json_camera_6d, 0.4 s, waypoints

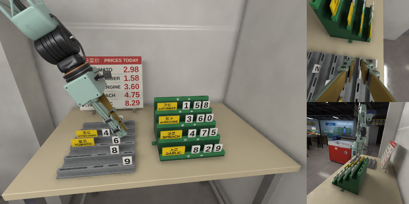R -127 105 581, 44 79 42, 12 41 -90, 22. Base. Camera 456, 1 -91 -41
{"arm": {"position": [-0.127, 0.105, 0.581], "rotation": [0.890, -0.447, -0.085, 0.122, 0.414, -0.902], "gripper": 0.022}, "base": [0.000, 0.000, 0.000]}

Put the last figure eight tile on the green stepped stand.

{"arm": {"position": [-0.156, 0.149, 0.580], "rotation": [0.872, -0.478, -0.105, 0.117, 0.411, -0.904], "gripper": 0.022}, "base": [0.000, 0.000, 0.000]}
